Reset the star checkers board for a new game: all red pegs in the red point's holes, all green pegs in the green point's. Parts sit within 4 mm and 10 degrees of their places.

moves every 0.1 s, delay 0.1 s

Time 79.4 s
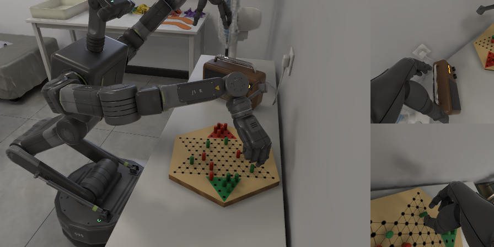C535 R550640404500600500554500416008t515530624i516564626m506543574r490540566l478539560e458594408 L524574513500600500405500530096t515512623i521394624m504394625r487393622l472396602e489564589

hold
hold
R499504500
R499509500
R498512500
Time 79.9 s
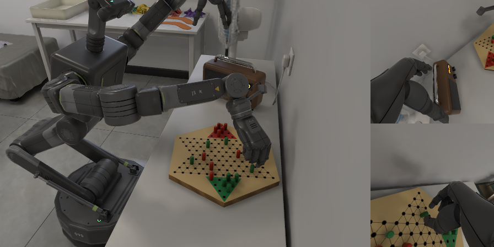C535 R550641404500600500554500416008t515530624i516564626m506543574r490540566l478539560e458595408 L524574513500600500405500530096t515512623i521394624m504394625r487393622l472396602e489564589

R499510500t500502501i500496500
R499506500t500504500i500494500
Rt500505500i501494500
Rt500505500i501493500
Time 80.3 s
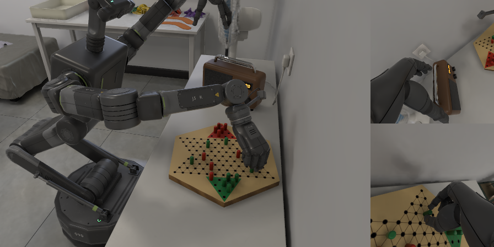C535 R549645404500600500554500416004t515533625i516560626m506543574r490540566l478539560e458597407 L524574513500600500405500530096t515512623i521394624m504394625r487393622l472396602e489564589

Rt500502500
Rt500504499i500495498m500500499l501500499
Rt501509497i501491496m500500497r500500498l501500497
R499497501t501513495i502489495r500500497
